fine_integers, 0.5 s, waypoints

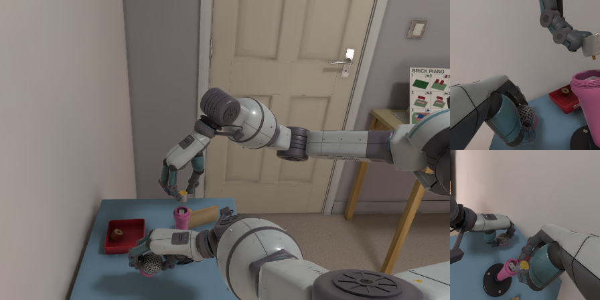R 794 -94 206, -1 -1 -100, 81 58 -1, 18, tips 22 40 152, 34 79 154, 9 78 154. L 847 55 79, 46 -14 -88, -88 -20 -43, 48, tips 22 -23 153, 29 -91 155, 6 -91 154. Camera 648 692 781, 4 -87 -48, -99 -9 6
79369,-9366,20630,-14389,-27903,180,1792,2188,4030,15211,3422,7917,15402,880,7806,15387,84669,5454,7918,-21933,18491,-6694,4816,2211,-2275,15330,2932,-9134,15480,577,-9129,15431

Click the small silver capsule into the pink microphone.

79571,-8600,21120,-14306,-28008,42,337,2483,7003,14020,3144,6483,14914,801,6314,14711,84634,5399,7954,-21924,18499,-6702,3286,2255,-3503,15136,2878,-8241,15342,616,-8730,15332
